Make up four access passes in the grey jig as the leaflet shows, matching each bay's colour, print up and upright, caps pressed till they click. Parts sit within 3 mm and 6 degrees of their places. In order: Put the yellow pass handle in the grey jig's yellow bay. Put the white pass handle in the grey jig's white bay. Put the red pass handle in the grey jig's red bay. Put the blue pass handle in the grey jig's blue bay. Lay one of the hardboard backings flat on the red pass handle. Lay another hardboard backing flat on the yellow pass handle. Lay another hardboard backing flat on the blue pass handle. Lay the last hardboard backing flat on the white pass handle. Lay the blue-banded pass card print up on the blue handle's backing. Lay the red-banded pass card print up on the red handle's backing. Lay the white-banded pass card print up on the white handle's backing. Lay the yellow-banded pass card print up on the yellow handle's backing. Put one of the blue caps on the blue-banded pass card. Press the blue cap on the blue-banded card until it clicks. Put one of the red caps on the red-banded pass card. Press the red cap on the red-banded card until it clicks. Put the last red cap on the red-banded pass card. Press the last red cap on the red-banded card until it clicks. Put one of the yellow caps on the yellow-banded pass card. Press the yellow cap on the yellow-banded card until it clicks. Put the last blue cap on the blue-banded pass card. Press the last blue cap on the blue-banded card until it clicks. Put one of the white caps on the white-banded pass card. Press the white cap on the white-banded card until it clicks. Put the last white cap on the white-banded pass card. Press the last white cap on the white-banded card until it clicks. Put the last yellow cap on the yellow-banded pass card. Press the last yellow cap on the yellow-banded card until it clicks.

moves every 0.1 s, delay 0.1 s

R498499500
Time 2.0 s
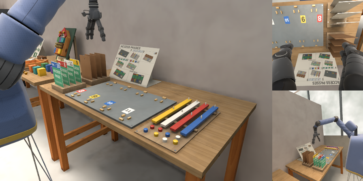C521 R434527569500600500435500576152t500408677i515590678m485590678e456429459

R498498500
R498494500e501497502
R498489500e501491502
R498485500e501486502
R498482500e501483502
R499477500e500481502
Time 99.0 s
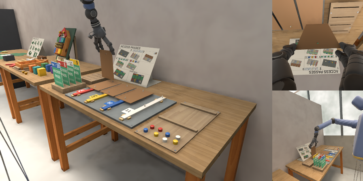C521 R447551585526592529433495574132t500422677i515578678m485573679e465435470

R518499447498501501500e522500453
R518499448498500502500e520500452
R518499448e518501450
R518499447498500501500e516502450
R518499447498500501500e515503447
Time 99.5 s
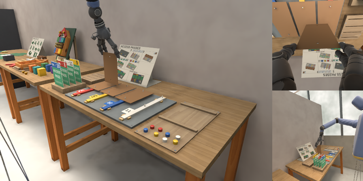C521 R458551556524593528433495574132t500422677i515578678m485573679e477434443

R518499447498500501500e513504446
R518500447498500501500e511505445
R518499447498500501500e508505445
R518498448498500501500e506506444
R518499448498501501500e504508443
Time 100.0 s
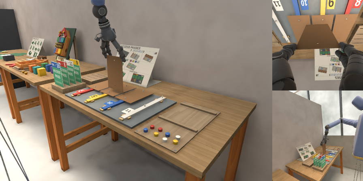C521 R469551527522594526433496574132t500422677i515578678m485573679e484435413

R519499447498501501500e501508443
R518499447498500501500e499510440
R518499447498500501500e496510441
R518499447498500501500e494514440
R518498448498500501500e491513441
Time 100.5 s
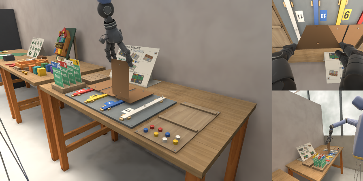C521 R480552498521595524433496574132t500422677i515578678m485573679e484439381

R518499448e488514442
R518499448498501501500e486516442
R517499452e486518450
R515501458498500502500e487516460
R515505473496500503500e494509482
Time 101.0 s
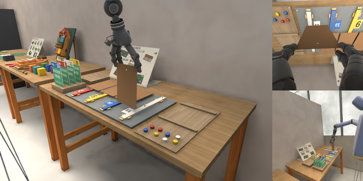C521 R490552471518596522433496574132t500422677i515578678m485573679e477447350

R516510488494501505500e502502505
R520512506492501506500e511495529
R525512519492501506500e515491543
R530511529493500505500e516491551
R532509534495500504500e515495554
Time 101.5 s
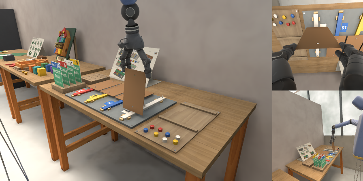C521 R502559471508599511434497575132t500421677i515578678m485573679e480446356

R532509535496500503500e513497554
R532512535497500502500e511501555
R531516534497500502500e510508555
R530520533497500501500e508511554
R528525531498500501500e506513552
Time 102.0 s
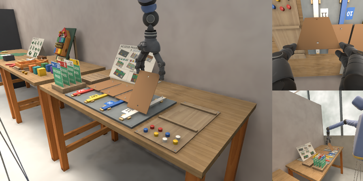C521 R520566489501600503434498575132t500421677i515578678m485573679e486445386

R526529529
R523533526499500500500
R521536523
R518535520499500499500
R514533516
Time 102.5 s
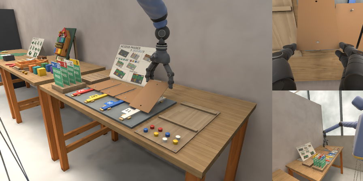C521 R534584504498600500434499575132t500422677i515578678m485573679e488455412

R511530514500500500500e498524532
R510527511499500500500e497522531
R508520509499500500500e496519529
R505515508499500500500e495518526
R505510507499500500500e496518523
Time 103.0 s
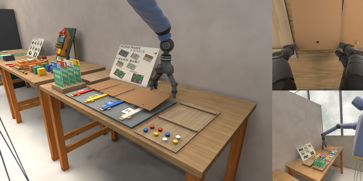C521 R540599511496600498434499575132t500422677i515578678m485573679e486466429

R503510505498500501500e495521521
R502505503
hold
hold
hold
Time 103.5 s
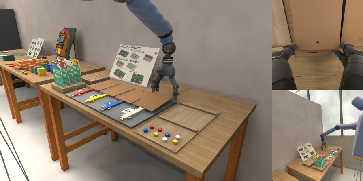C521 R542603513495600496434500575132t500422677i515578678m485573679e485471436

hold
hold
R499500500
R499501499t500503501i500496501
R498501499t500501500i500499500
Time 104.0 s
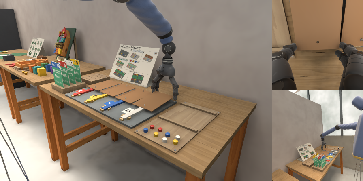C521 R542604513495600496434500575132t500421677i515578678m485573679e485471436

Rt500499500i500501500m500501500
Rt500498500i500502500m500503500
Rt500496500i500503500m500504500
Rt500495500i500504500m500506500
Rt500497500m500506500
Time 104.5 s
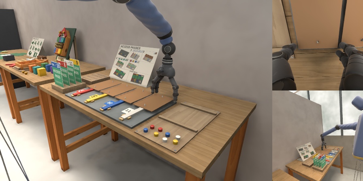C521 R542604512495600496434500575138t500418677i515581678m485576679e485471436

R499498500
Rm500503499
hold
Ri500499501
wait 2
R498490500
R497481500m500499500
